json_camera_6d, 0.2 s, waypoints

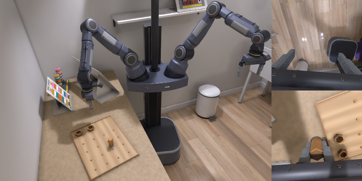R -295 97 1281, 5 82 57, 28 53 -80, 25. L 675 -100 1150, 5 82 57, -100 9 -4, 110. Base. Camera 1730, -5 -82 -57
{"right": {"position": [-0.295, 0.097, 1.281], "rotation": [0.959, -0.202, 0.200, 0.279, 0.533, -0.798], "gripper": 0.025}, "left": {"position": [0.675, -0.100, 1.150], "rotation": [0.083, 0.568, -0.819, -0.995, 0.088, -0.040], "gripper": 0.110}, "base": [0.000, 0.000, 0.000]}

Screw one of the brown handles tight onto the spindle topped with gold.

{"right": {"position": [-0.328, 0.070, 1.303], "rotation": [0.896, -0.293, 0.335, 0.442, 0.491, -0.751], "gripper": 0.000}, "left": {"position": [0.675, -0.100, 1.150], "rotation": [0.083, 0.567, -0.819, -0.995, 0.088, -0.039], "gripper": 0.110}, "base": [0.000, 0.000, 0.000]}
